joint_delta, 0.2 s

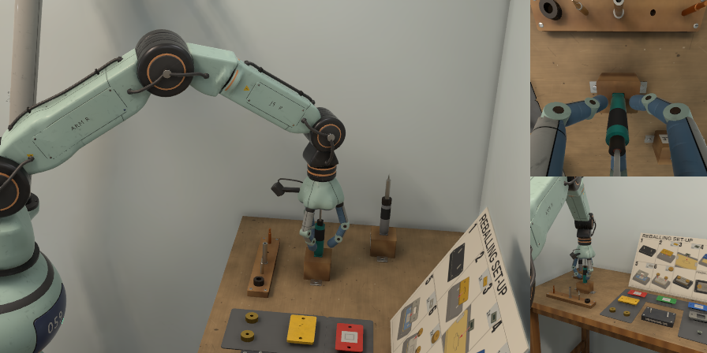R joints -22 42 72 -5 57 -38, 551 225 880, 2 0 -100, 47 88 1, 32, tips 0 -24 146, 20 12 147, -21 12 147. Torso joints 233. Base. Camera 653 -1252 1696, -14 90 -41, 99 16 2

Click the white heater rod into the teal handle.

R499495500500509500501t500499500i501501500m499500500
